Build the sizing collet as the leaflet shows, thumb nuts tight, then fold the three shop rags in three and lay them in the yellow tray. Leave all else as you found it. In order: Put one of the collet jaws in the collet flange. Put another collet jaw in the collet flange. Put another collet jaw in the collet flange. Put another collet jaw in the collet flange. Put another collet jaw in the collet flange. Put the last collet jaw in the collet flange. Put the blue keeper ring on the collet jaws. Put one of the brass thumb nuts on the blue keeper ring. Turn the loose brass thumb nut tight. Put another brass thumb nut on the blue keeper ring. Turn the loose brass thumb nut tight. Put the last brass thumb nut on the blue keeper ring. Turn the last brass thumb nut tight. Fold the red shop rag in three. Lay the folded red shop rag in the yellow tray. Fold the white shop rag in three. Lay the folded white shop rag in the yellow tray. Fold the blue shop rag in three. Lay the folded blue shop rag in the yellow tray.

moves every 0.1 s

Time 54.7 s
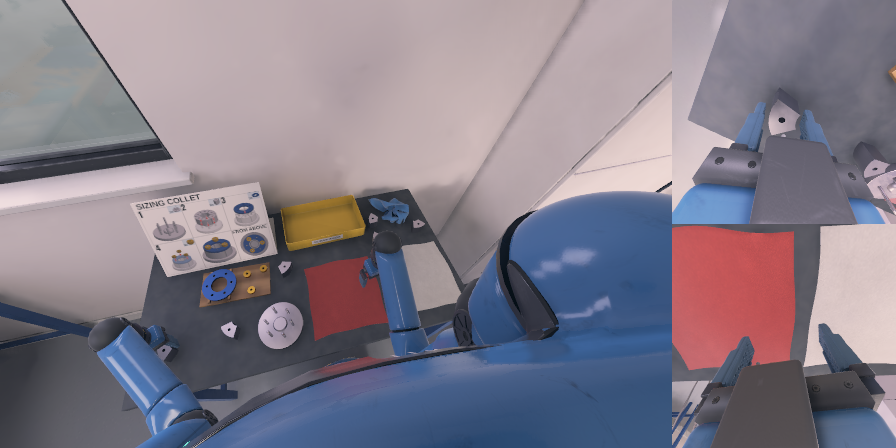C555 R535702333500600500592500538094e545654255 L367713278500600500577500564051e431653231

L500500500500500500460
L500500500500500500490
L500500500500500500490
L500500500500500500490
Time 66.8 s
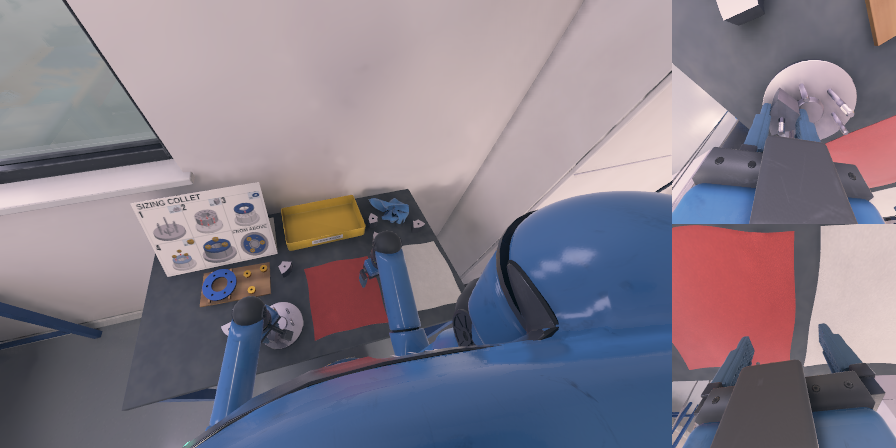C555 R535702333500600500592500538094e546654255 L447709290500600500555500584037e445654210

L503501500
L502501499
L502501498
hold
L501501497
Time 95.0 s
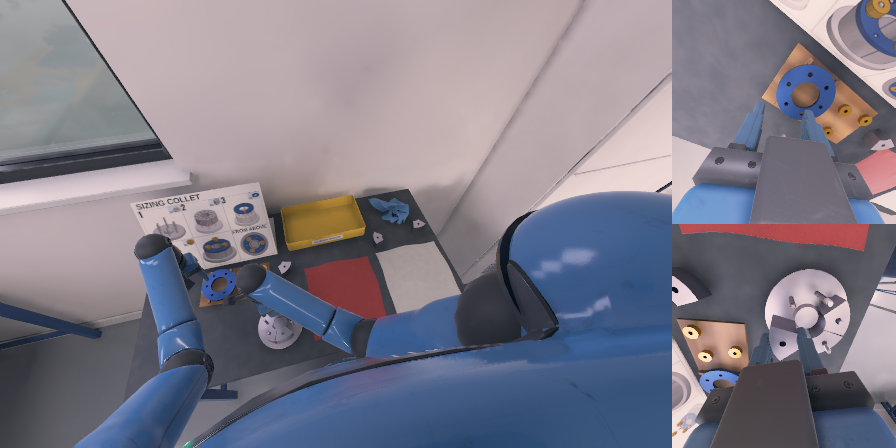C555 R448700307500600500545500411037e520650273 L384693325500600501581500559054e424644256

R500503500
R500503500
R500503500
R500503499
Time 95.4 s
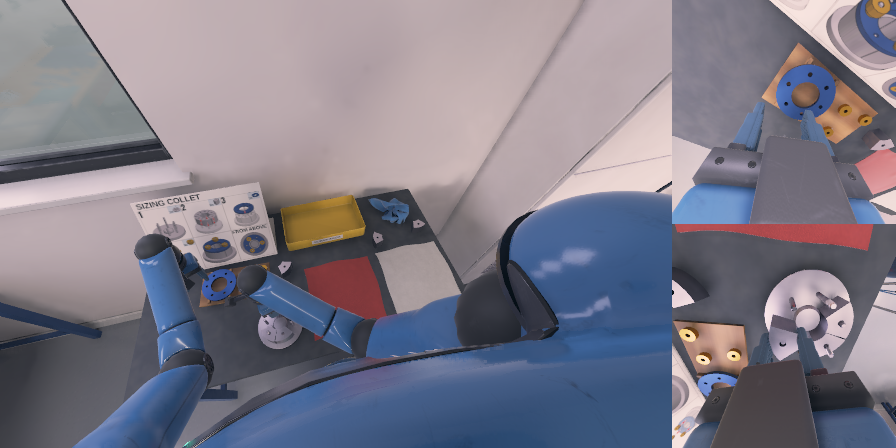C555 R448702307500600500545500411037e520650273 L384693325500600501581500559054e424644257

R500504499
R500504500
R500503500
R500503500
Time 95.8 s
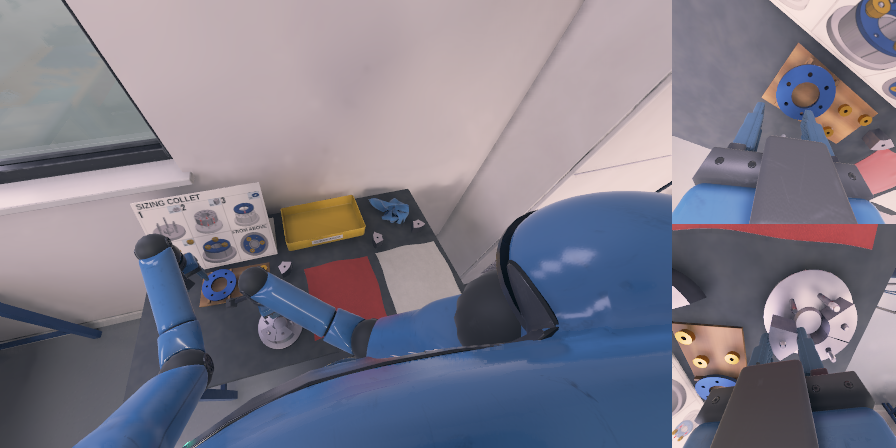C555 R448704307500600500545500411037e520650273 L384693325500600501581500559054e424644257

R500503499
R500504499
R500504500
R500503500
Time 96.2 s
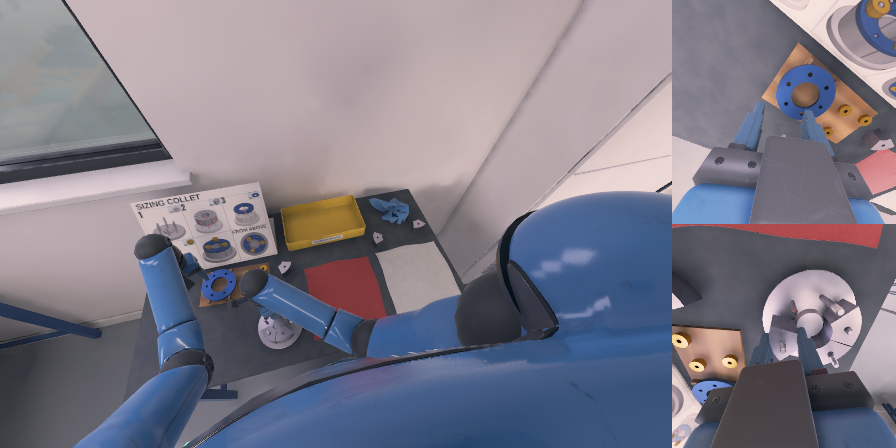C555 R448707307500600500545500411037e520650273 L384693325500600501581500559054e424644256

R500503500
R500503500
R500502500
hold
hold
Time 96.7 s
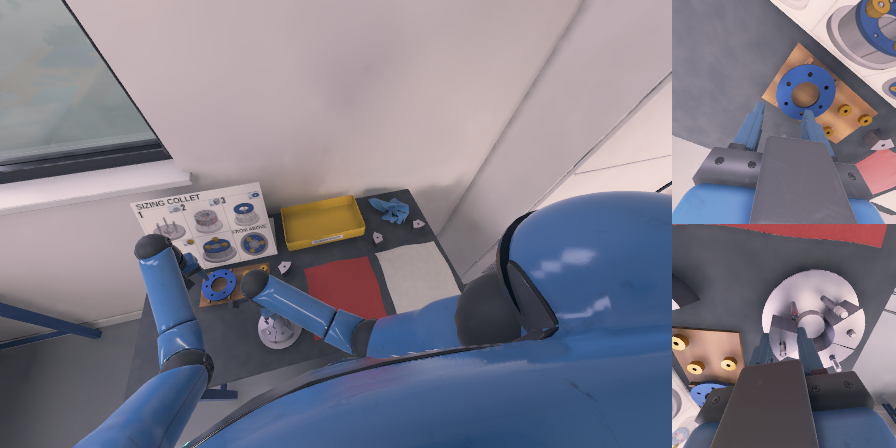C555 R448708307500600500545500411037e520650273 L384693325500600501581500559054e424644257

R500501499500500500519
hold
hold
hold
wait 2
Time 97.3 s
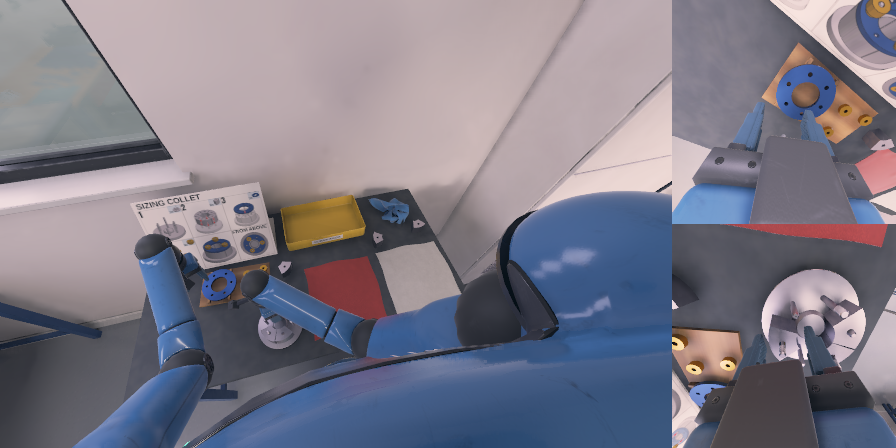C555 R448709307500600500545500411056e520650273 L384693325500600501581500559054e424644257

R501500500
hold
hold
hold
R500496500
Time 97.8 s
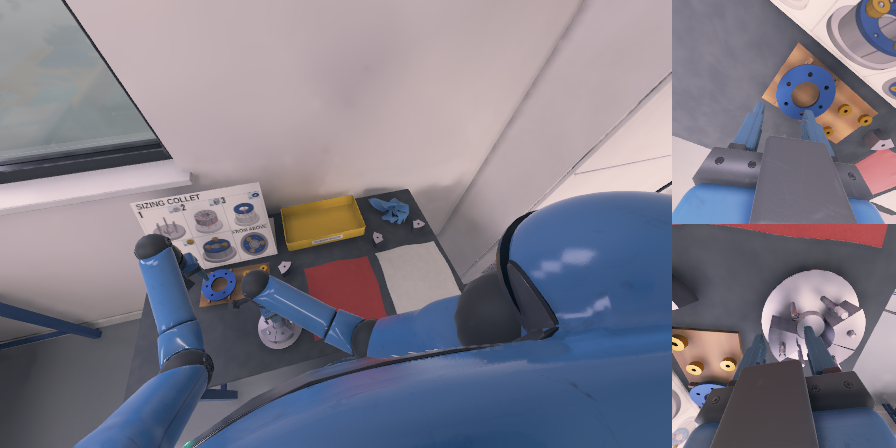C555 R448709307500600500545500411056e520650273 L384693325500600501581500559054e424644257

R500490500
R501478501
R503465502
R512466507
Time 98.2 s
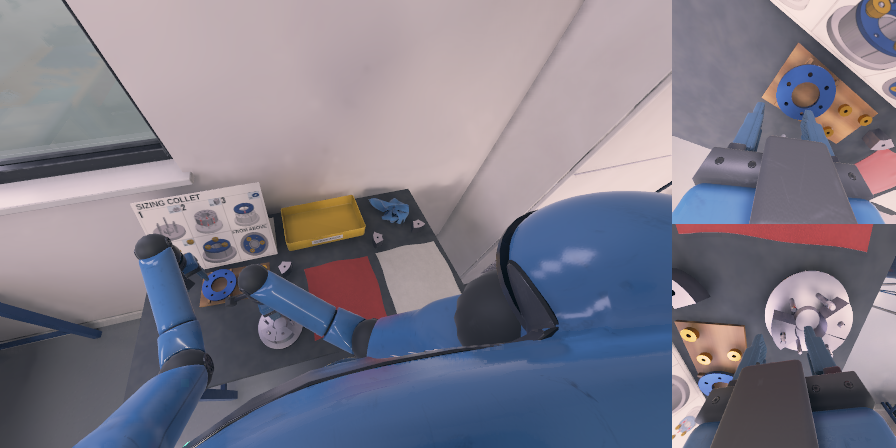C555 R449699308500600500545500411056e520650273 L384693325500600501581500559054e424644257

R525480517
R535493523499501500500
R539498525
R540500526
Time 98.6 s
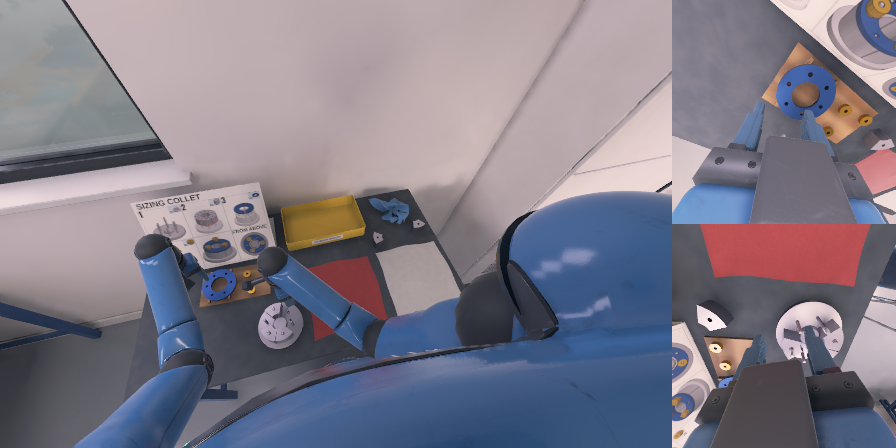C555 R462694317499600499545499411056e527652273 L384693325500600501581500559054e424644257

R539501525501501499500
R538501525
R539501525500501499500
R539501525500501500500
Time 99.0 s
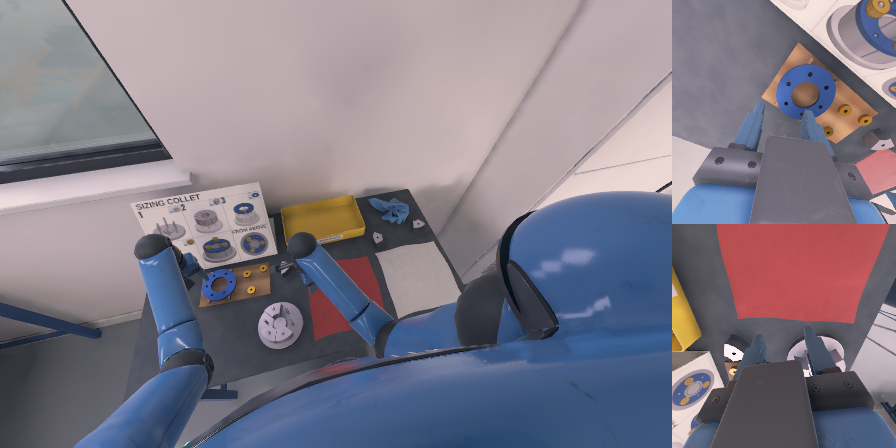C555 R480694328500600499543499410056e534653273 L384693325500600501581500559054e424644257

R539501525
R538501526
R538501526500501499500
R538501526
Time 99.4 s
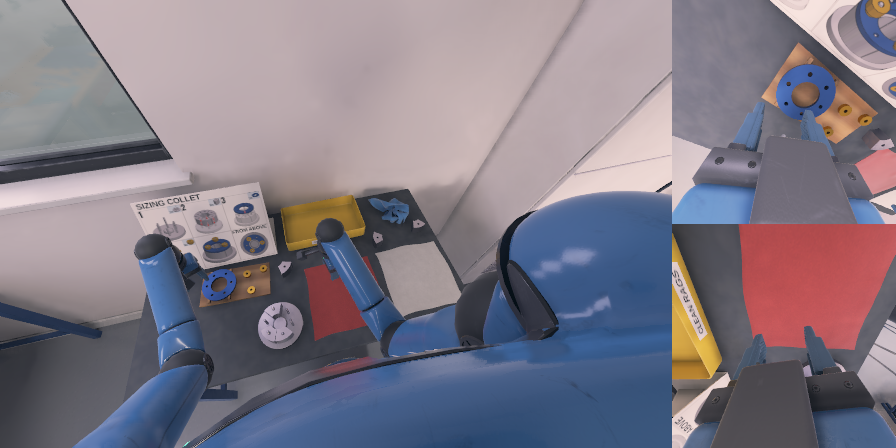C555 R497695340499600499543499409056e537653273 L384693325500600501581500559054e424644257

R538500526501501499500
R538500525501501500500
R539501525
R539501525500501499500
